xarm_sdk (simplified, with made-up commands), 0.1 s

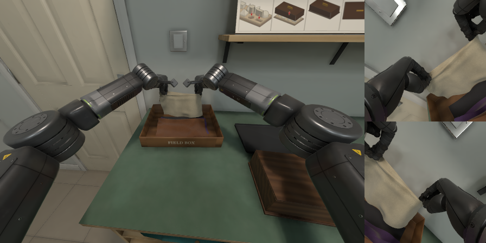R 803 -87 155, 44 -1 -90, 88 19 43, 0, tips 16 50 119, 25 50 126, 5 36 119, -10 43 56, -22 42 51. L 802 97 157, 45 0 -89, -87 21 -44, 0, tips 16 -41 122, 24 -46 124, 6 -42 123, -10 -43 56, -22 -42 51. Base. Head 0 26. Camera 176 0 414, 81 0 -58, 0 -100 0
right.set_servo_cartesian([802.9, -87.1, 154.6, 154.3, 5.4, 99.8])
right.set_gripper_position(0)
right.move_thumb(15.9, 50.0, 119.1)
right.move_index(25.5, 49.8, 125.5)
right.move_middle(4.9, 36.2, 119.3)
right.move_ring(-9.7, 42.6, 55.8)
right.move_little(-22.0, 41.8, 51.2)
left.set_servo_cartesian([801.6, 97.5, 157.1, -153.9, 5.3, -100.9])
left.set_gripper_position(0)
left.move_thumb(16.0, -41.2, 122.2)
left.move_index(23.8, -46.2, 124.3)
left.move_middle(5.7, -42.2, 122.9)
left.move_ring(-10.3, -43.2, 56.0)
left.move_little(-22.1, -42.0, 51.2)
base.move(0.0, 0.0, 0.0)
head.move(0.0, 25.7)

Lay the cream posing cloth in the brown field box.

right.set_servo_cartesian([795.4, -87.9, 145.3, 154.5, 5.2, 100.0])
right.set_gripper_position(2)
right.move_thumb(18.2, 63.7, 111.0)
right.move_index(19.2, 35.1, 118.7)
right.move_middle(4.6, 33.2, 117.4)
right.move_ring(-9.8, 42.8, 55.4)
right.move_little(-21.5, 41.4, 51.9)
left.set_servo_cartesian([795.0, 98.6, 147.7, -154.0, 5.2, -100.9])
left.move_thumb(18.9, -64.2, 111.2)
left.move_index(18.2, -32.7, 117.3)
left.move_middle(4.7, -33.2, 116.5)
left.move_ring(-10.8, -42.8, 55.4)
left.move_little(-21.5, -41.4, 51.8)
base.move(0.0, -0.1, 0.0)
